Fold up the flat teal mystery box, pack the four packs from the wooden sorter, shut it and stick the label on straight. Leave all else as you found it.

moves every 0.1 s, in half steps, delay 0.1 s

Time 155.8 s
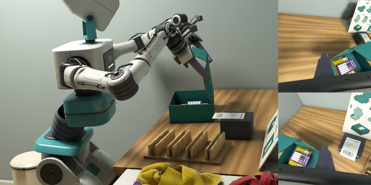C513 R559591663559575529505532405000e479575591 L577591756545575451460468414000e493571832

R485504537 L475502469
R490500534 L479502470
R496498531 L485500472
R500498527 L489498474
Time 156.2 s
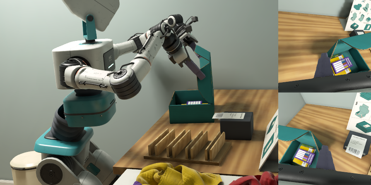C513 R556591670559575529505533406000e482574593 L571591751544575450460467415000e493571833

R500500530 L489498471
R500500533 L489500468
R500500530 L490500472
R497500521 L489500479499500501500
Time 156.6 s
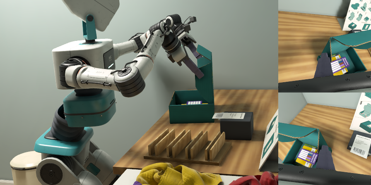C513 R555591677559575529505533406000e485574597 L568590745544575450460467415000e495571831

R475510515501500501500 L471510493499500504500
R451522515503500506500e491502489 L449522502500502508500e475500518
R438536514503498511500 L435536509502502513500e467502524
R437548513503498514500 L434548510502500513500e463502523
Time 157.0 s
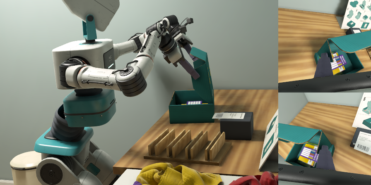C513 R550593680558576530504534406000e486574597 L562592744542576451461466414000e492571833

R440560513502500515500 L438560508503500514500
R447566511502500515500 L447566508502502515500
R459564509502498513500 L459566506502502513500
R471560508 L472560504500502508500
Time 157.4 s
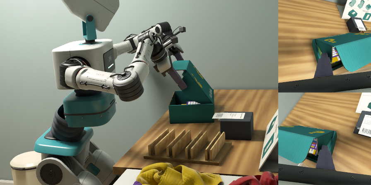C513 R537604683550581531501536407000e483578595 L549604746535580452464464414000e485572838

R482552505500500506500 L482552502502502507500
R486538501502500507500 L487538505
R489512485 L495512517500500506500
R489480471499496504500 L501488531502504504500
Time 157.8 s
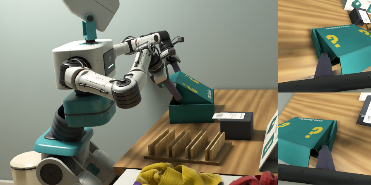C513 R532615683546583532499536407000e481583593 L544615747531582453466463414000e481574840

R491436468494482503500 L509484532507526498500
R497398473489466501500 L514490529511548491500
R498382476484458499500 L514494526514558488500
R495380479484456499540 L515494525515560487540
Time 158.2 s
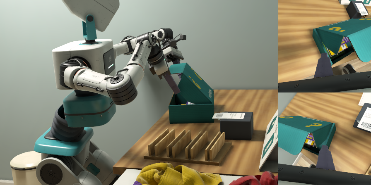C513 R530602677541585534512533406000e478577590 L546613753523584451449468420000e480574840

R498386487484454499540 L516498518513560485540
R505400507482448499540 L516502509513560485540
R513436545480444498540e550438567 L520508493515560487540e551498468
R520474578479442497540e549442577 L522512479515560487540
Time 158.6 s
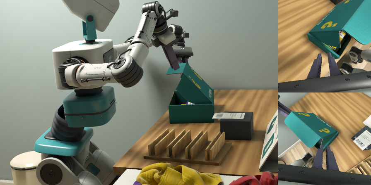C513 R530577675528589536546521414021e485563597 L549612757510587452415482450032e487575836

R527496592479444497540e551452593 L523514472513560485540
R527504598481444497500e549462604 L523516472512560487528
R526508599481444497500e536458606 L523516472512558487500
R527508598481444497500e526456616 L521514474512554487500
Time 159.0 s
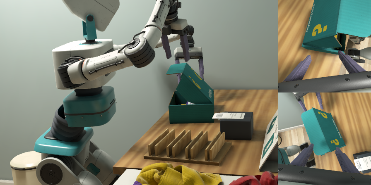C513 R535574694514594531579509440080e496552618 L554615752497591459400494493099e501574826

R530506598483446495500 L512508484508534491500
R530508592484450494500
R518506557488468495500
R507504520
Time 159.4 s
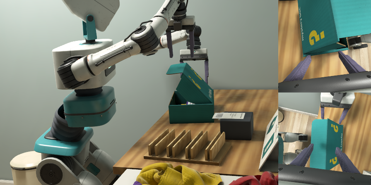C513 R541575715504598522597501477080e501544646 L557617748493594466402500519099e507574819

hold
hold
hold
hold
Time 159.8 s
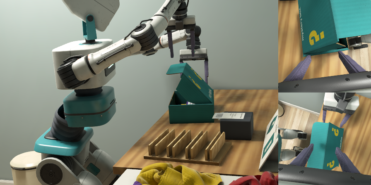C513 R542575718504598520598500481080e501544650 L557617748494594466402500519099e507574819

R504530496 L495514493
R507554495 L492530488
R506540497501500501500 L494534492
R500516500 L499530499
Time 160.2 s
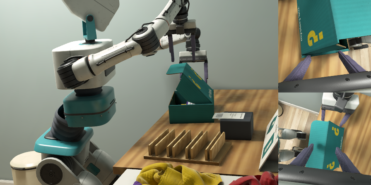C513 R543582717504598520598500481080e502548647 L556620747493594466402500519099e507576819

R489528501 L499524501
R485554502
R489554503e505526477
R496544502
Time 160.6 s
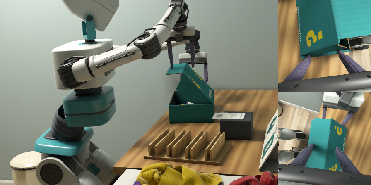C513 R540589717504598520598500481080e504553644 L556621746494593465402500518099e506576820

R496544502
R497548500500500500500
R503546500500500497500
R506542500500500494500
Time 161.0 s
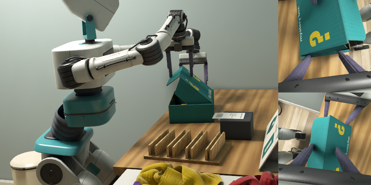C513 R539599718504598521598500481080e504558640 L556621746494593464402500518099e506576820

R510536498497500492500
R513532498497500492500
R513526498498500493500
R514524497500500494500
